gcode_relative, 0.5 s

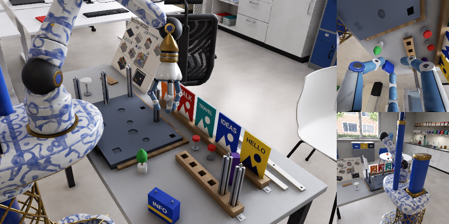R 394 -157 207, -22 -28 -93, 64 -76 8, 41, tips 0 -29 146, 25 14 147, -25 14 147. Base. Camera -68 -880 735, 46 71 -54, 84 -53 2

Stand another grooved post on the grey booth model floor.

G91 G1 X2.7 Y-79.7 Z-0.3 A10.9 B0.0 C15.5 S41.9
